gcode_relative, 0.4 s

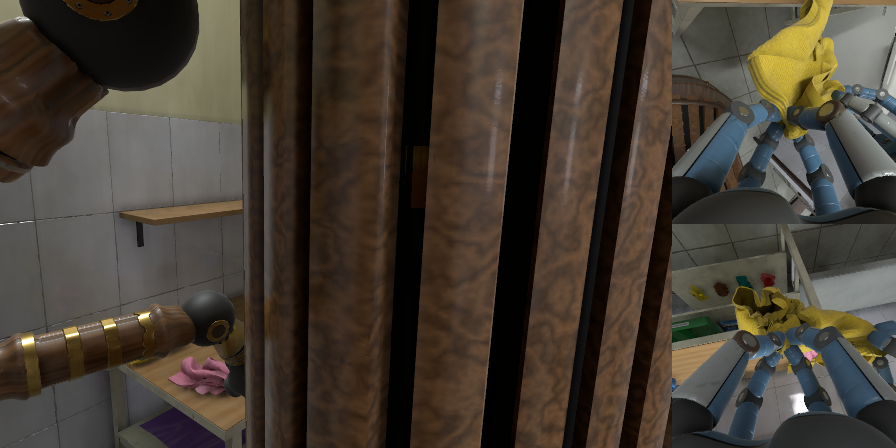R 405 -154 121, 42 37 -83, 29 81 51, 2, tips 0 -9 179, 15 0 180, 0 12 179, -15 0 179. L 363 -14 129, 30 -57 -77, 82 -26 51, 3, tips 0 13 177, 14 1 177, -1 -10 178, -15 2 179. Base. Camera -302 231 592, 88 -45 -17, -45 -89 3

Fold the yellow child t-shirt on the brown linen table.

T1 G91 G1 X0.4 Y0.2 Z-0.2 A0.0 B0.0 C0.0 S0.0
T2 G91 G1 X0.2 Y0.4 Z-0.1 A0.0 B0.0 C0.0 S0.0
M100 (base) -17.4 17.9 -0.1
